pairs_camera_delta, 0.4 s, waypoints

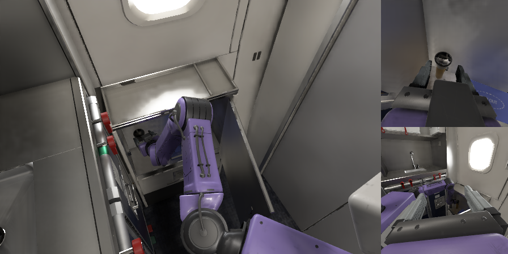R 397 -16 496, -97 -16 19, 22 -88 42, 94. L -208 46 1156, -45 -28 85, 84 -45 30, 62. Camera 1131, 0 -56 -83

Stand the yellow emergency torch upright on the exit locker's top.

L: position x=-31 y=-14 z=+50 rotation rx=+0.0 ry=+1.8 rz=+2.7
